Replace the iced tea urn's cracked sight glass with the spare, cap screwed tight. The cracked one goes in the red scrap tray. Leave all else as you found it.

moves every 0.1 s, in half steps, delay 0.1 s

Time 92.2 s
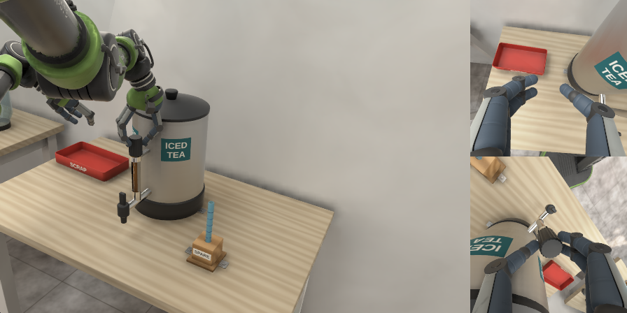C527 R447604483482598490412479457029t500477645i512523647m488523647e447533395 L401607514524580555591500459034t500526645i512475647m488475647e381572405

R502504494500566504500t500497500i500503500
R500504492500600506500t500499500m500502500
R500504490500624506500t500499500i500502500
R500500490500636506500t500498501i500502500
R500498490502640504500m500501500
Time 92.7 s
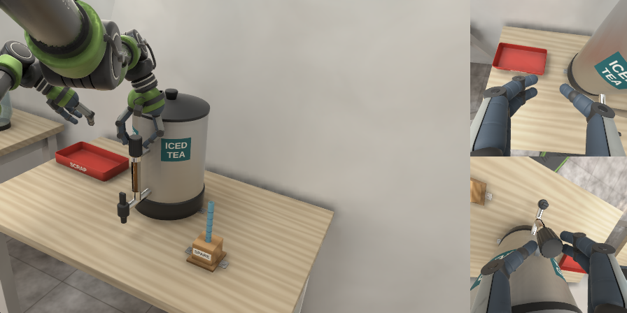C527 R447605483476597502403476508036t500474644i512526646m488527646e448529398 L401607514524580555591500459034t500526645i512475647m488475647e381572405

R500496490502640504500t500498501
R498498488504642504500
R498498490502642502500
R496498492502640500500
R494496494500640500500
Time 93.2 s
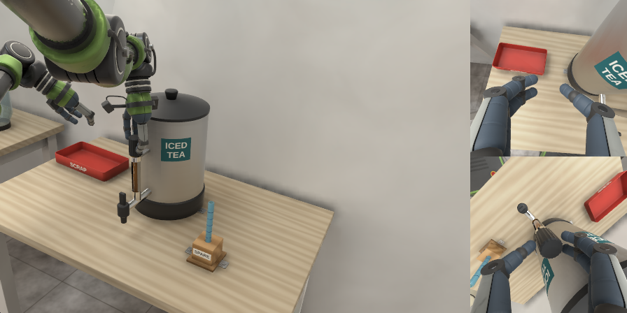C527 R446605482489596525462472588039t500471645i512528646m488528646e449528398 L401607514524580555591500459034t500526645i512475647m488475647e381572405

R494498496500640500500
R494498496500642500500
R496498498500642500500
R496498498500642502500
R498498500500640502500
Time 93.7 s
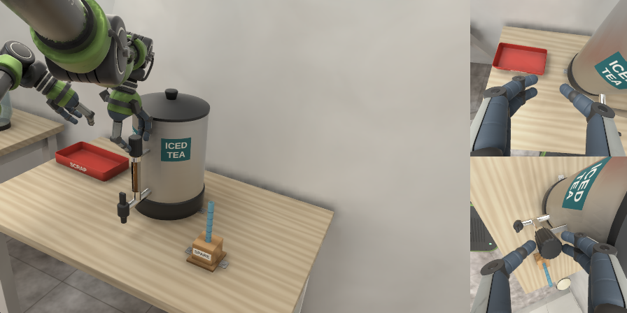C527 R446605482520596520567472569039t500471645i512528646m488528646e449528398 L401607514524580555591500459034t500526645i512475647m488475647e381572405

R498498500500640502500
R500496502500640504500
R500496502502642504500
R502498502504642506500
R502498500504642506500
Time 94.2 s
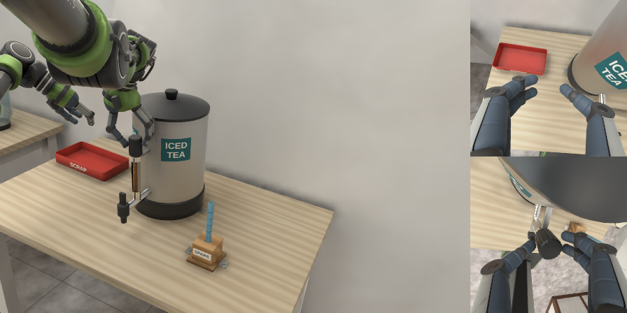C527 R446605483526596495595473483039t500471645i512528646m488528646e450529397 L401607514524580555591500459034t500526645i512475647m488475647e381572405

R504498498506638506500
R502496498506626504500
R502498498506606502500
R500498498504570502500
hold
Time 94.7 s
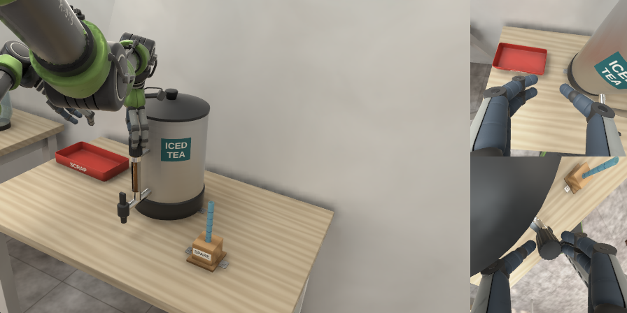C527 R446605483507598479532478408039t500471645i512528646m488528646e450537392 L401607514524580555591500459034t500526645i512475647m488475647e381572405

R498498496502510500500
hold
Rt500499500
Rt500504500i500496500m500497500
Rt500505500i500495500m500496500
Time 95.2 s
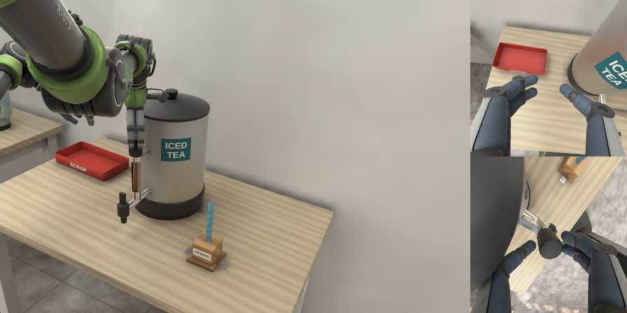C527 R446605483505598480524479405039t500471645i512528646m488528646e450538391 L401607514524580555591500459034t500526645i512475647m488475647e381572405

R500498496500498500500
Rt500505500i500495500m500496500
Rt500502500i500495500m500496500
R500498496500498500500t500499500m500496500
R500498496500492500500t500506498i500496499
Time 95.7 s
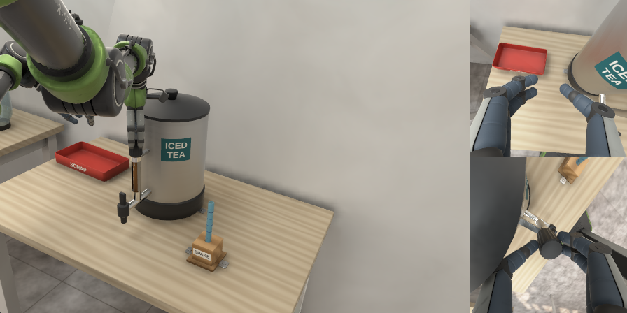C527 R446605483505598480525479405029t500476646i512521647m488523646e450538391 L401607514524580555591500459034t500526645i512475647m488475647e381572405

R498500496498466500500t500520492i500487495m500487496
R496500496496436498500t500531485i500478491m500479492
R496498496494400496500t500531484i500477490m500477490
R496498492496378496500t500530486
R496496490496364496500i500476490m500476490
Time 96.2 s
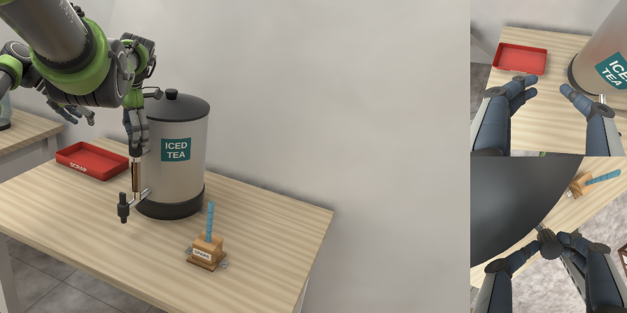C527 R446605483515597482561476425025t500479644i512520646m488522646e450535393 L401607514524580555591500459034t500526645i512475647m488475647e381572405

R498496490496358496500t500530486i500475490
R500496488498358496500i500475489
R502496488498358496500
R504496488500358496500
R506496490498358496500
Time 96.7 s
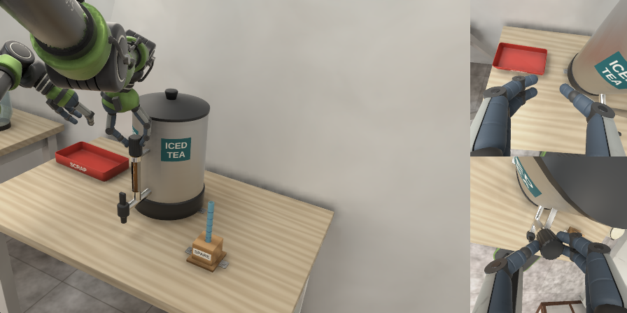C527 R445605483526596505595473517025t500479644i512520646m488522646e450530397 L401607514524580555591500459034t500526645i512475647m488475647e381572405

R508496490498358498500
R510496492500358498500
R510496494500358498500
R510496496500358498500
R512496498500358498500
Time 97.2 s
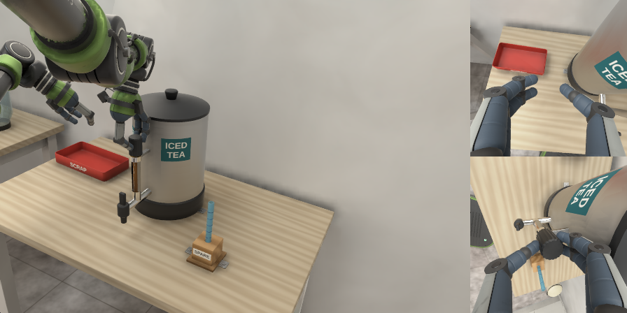C527 R446605482505596527519473594024t500479644i512520646m488522646e449527399 L401606514524580555591500459034t500526645i512475647m488475647e381572405

R510496500500358498500
R510496500500358498500
R508496502500358496500
R508496504500358496500
R506496504500360494500t500529487
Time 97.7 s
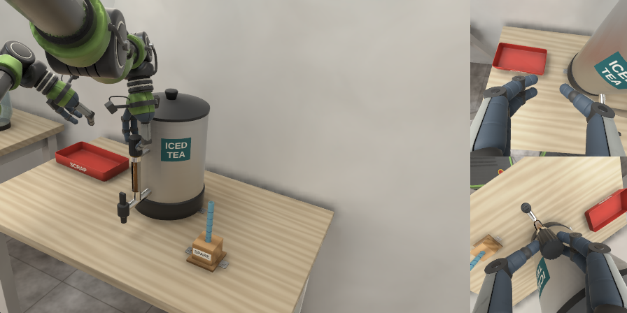C527 R447605482481597518433474569024t500480644i512521646m488522646e449526400 L402607514524580555591500459034t500526645i512475647m488475647e381572405

R504496506500360494500
R502496506502362492500
R500492504502372494500
R500490502504392494500
R500490502502430496500t500528487
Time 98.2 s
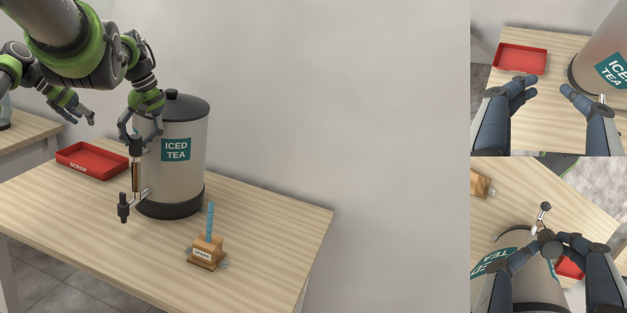C527 R447604483479598492407478471024t500480644i512520646m488522646e447531396 L401607514524580555591500459034t500526645i512475647m488475647e381572405

R500492500502466498500
Rt500527488i500476490m500477490
hold
Rt500526489
Rt500520492i500482493m500483493
Rt500507498i500494498m500494498
Rt500499500i500501500m500501500
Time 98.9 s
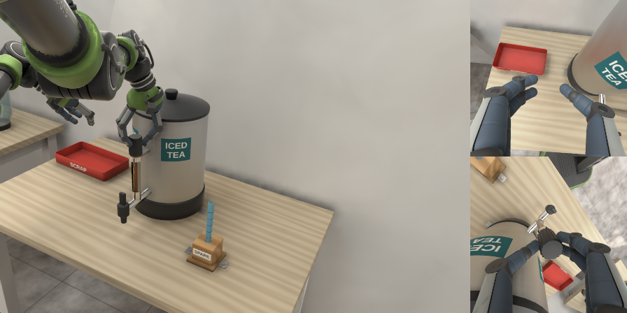C527 R447604483482598490412479457025t500479644i512521646m488522646e447533395 L401607514524580555591500459034t500526645i512475647m488475647e381572405

R500492498502502500500t500498500i500502500m500502500
R500494498500508500500t500497500i500503500m500503500
R500498494500536502500t500496500i500503500m500503500
R502502492498568504500
R502504490500602506500t500499500
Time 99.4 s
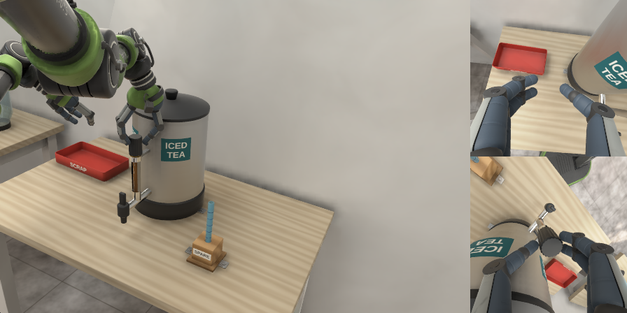C527 R447604483480598493408479467034t500475645i512525647m488526646e447532395 L401607514524580555591500459034t500526645i512475647m488475647e381572405

R502502490500624506500t500498500i500502500m500501500
R500500490502636506500m500501500
R500498488502640506500t500498501m500501500
R498498490502640504500t500498501i500501500
R498498490502640504500
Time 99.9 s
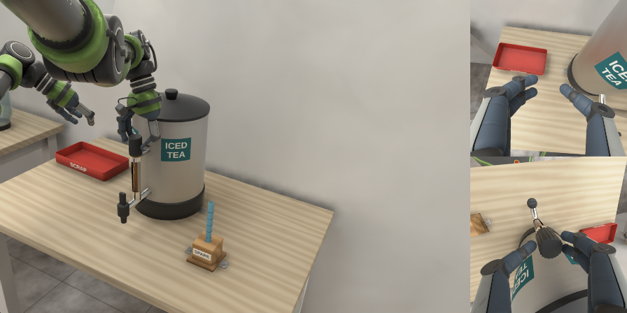C527 R447604482479596516421474556038t500472645i512527647m488527646e448528399 L401607514524580555591500459034t500526645i512475647m488475647e381572405

R496498492502642502500
R496498492500642500500
R496498494500642500500
R496496494500640500500
R496498496500640500500
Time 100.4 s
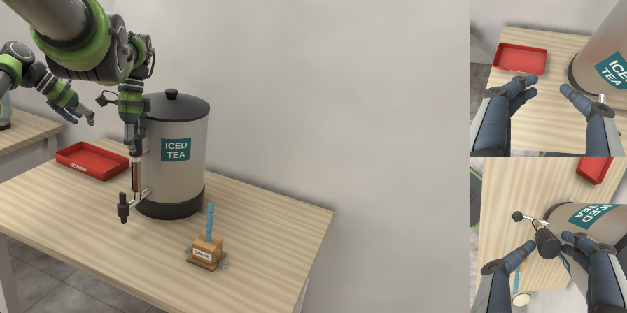C527 R446604482504596528512472595039t500471646i512528647m488527646e449527399 L401607514524580555591500459034t500526645i512475647m488475647e381572405

R494498498500640500500
R496498500500642502500
R496498500500642502500
R498498500500642502500
R500496500500640504500
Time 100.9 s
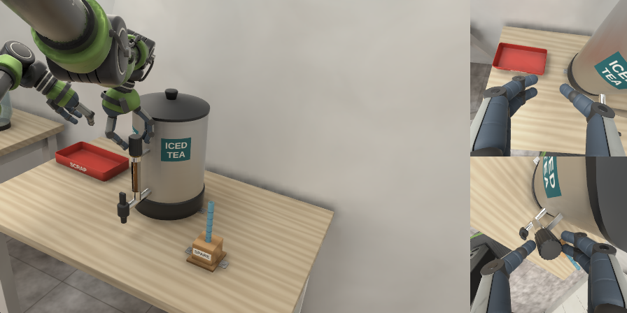C527 R446605483526596509590472534039t500471646i512528647m488527646e450528399 L401607514524580555591500459034t500526645i512475647m488475647e381572405

R500496500502640504500
R502498500504640506500
R502498500504642506500
R504498500506638506500
R502498500506626504500
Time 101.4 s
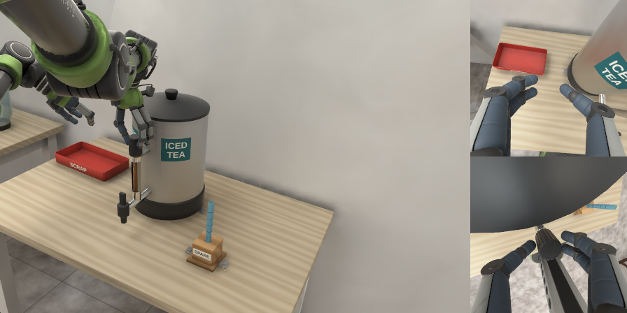C527 R446604483518597484573475436039t500471646i512528647m488527646e450533395 L401607514524580555591500459034t500526645i512475647m488475647e381572405

R502498498506606502500
R500498498504570502500
hold
R498498496502510500500
hold
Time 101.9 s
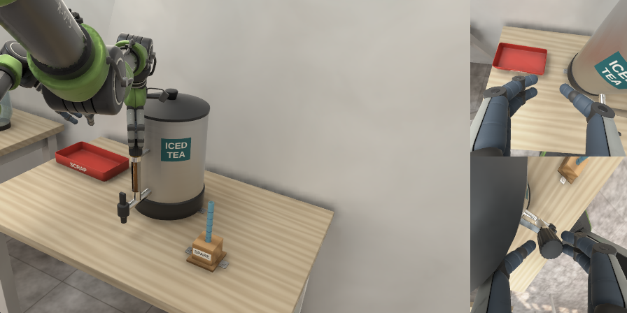C527 R446604483505598479524479405039t500471646i512528647m488527646e450537392 L401607514524580555591500459034t500526645i512475647m488475647e381572405

hold
hold
Rt500504500i500495500m500496500
Rt500505500
R500498496500498500500t500505500i500495500m500495500
R500498496t500505500i500495500m500496500
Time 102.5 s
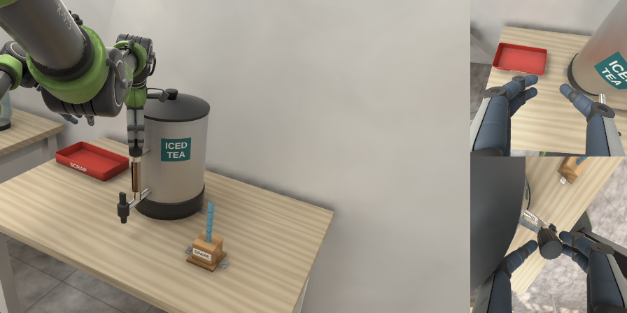C527 R446604483505598480524479405032t500475646i512524647m488524646e450538391 L401607514524580555591500459034t500526645i512475647m488475647e381572405

Rt500505500i500496500m500496500
R500498496500494500500t500506498i500495499m500496499
R498498496498468500500t500518492i500486495m500486495
R498498496496434498500t500528486i500479491m500478491
R496496494494400496500t500525488i500481492m500481493
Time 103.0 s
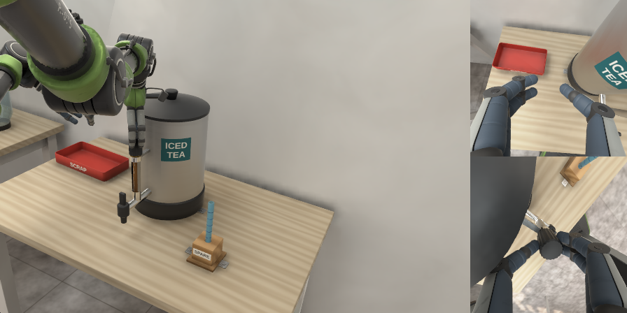C527 R446604483508598480535478409025t500478645i512520646m488521646e450537392 L401607514524580555591500459034t500526645i512475647m488475647e381572405

R496496492494376496500i500481492m500480493
R498496490496364496500t500525489i500480492m500479492
R498496488496358496500t500526488i500478491m500478492
R500496488498358496500
R502496488498358496500
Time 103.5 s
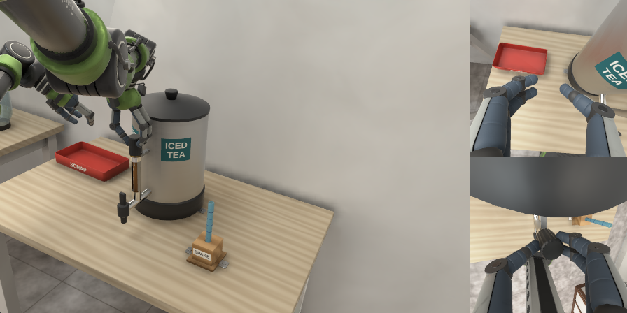C527 R445605483526596494593474476024t500479644i512520646m488521646e450532396 L401607514524580555591500459034t500526645i512475647m488475647e381572405

R504496488498358496500
R506496488500358498500
R508496490500358498500
R510496492500358498500
R510496494500358498500
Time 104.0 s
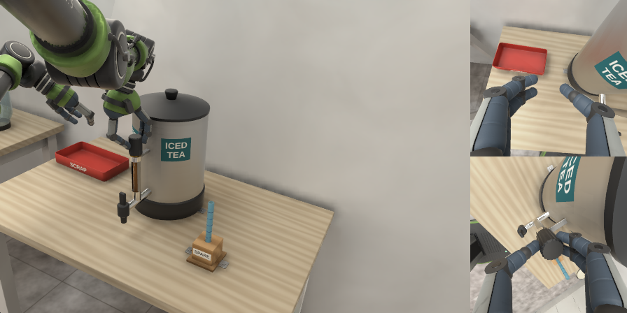C527 R445605482518596521565473571024t500479644i512520646m488521646e450529398 L401607514524580555591500459034t500526645i512475647m488475647e381572405

R512496496500358498500
R512496498500358498500
R512496498500358496500
R510496500500358496500
R510496502500358496500
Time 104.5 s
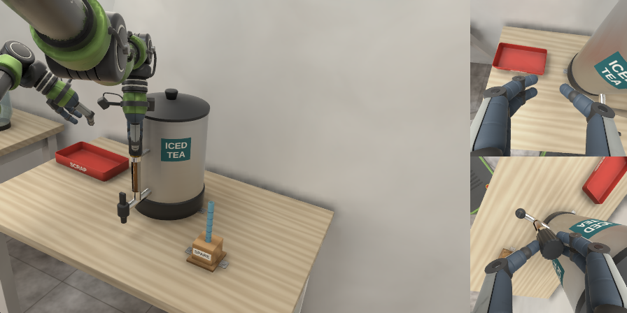C527 R446604482488596524459473587024t500480644i512520646m488521646e449527399 L401607514524580555591500459034t500526645i512475647m488475647e381572405

R508494504498358496500
R506494504498358494500
R504494506500358492500t500525490m500477491
R502494504502362492500
R502492504502374494500
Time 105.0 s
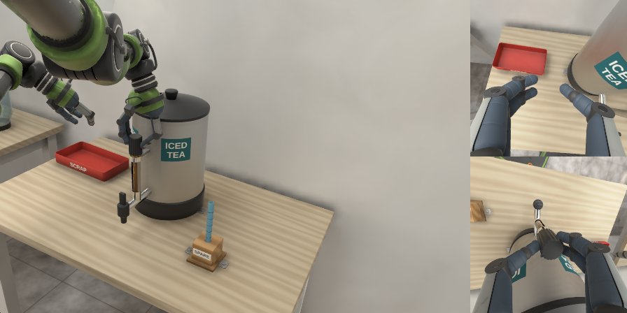C527 R447604482476597503404476515024t500479644i512520646m488521646e448527399 L402607514524580555591500459034t500526645i512475647m488475647e381572405

R500494500502392494500
R500494498502430496500
Rt500524490i500480492m500479492
hold
Rt500523491i500481493m500480492
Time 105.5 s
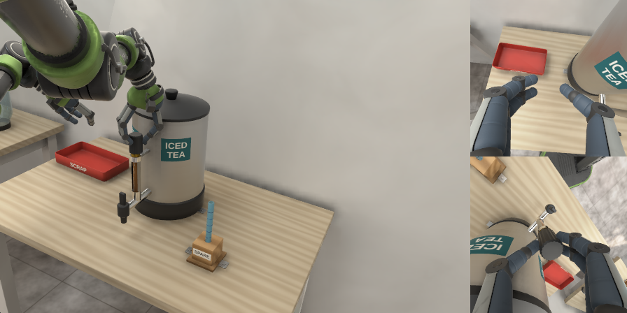C527 R447603483482598490412479457024t500479644i512520646m488521646e447533395 L401607514524580555591500459034t500526645i512475647m488475647e381572405

R500498496500500500500t500522491
R500496496
R500488496
R500476496 L502496494
R500456496 L510490486500504500500
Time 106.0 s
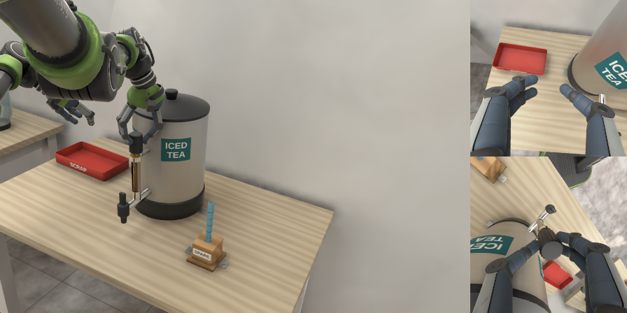C527 R447602483482598490412479457024t500479644i512520646m488521646e447533395 L401607514524580555591500459034t500526645i512475647m488475647e381572405

R500438496 L521480472498508500500
R510426490500502500500 L543466449498514500500
R522424480500504498500 L561454427496520500500
R547426457502510494500 L576446411496524500500
R569430439504516492500 L582442402496528500500
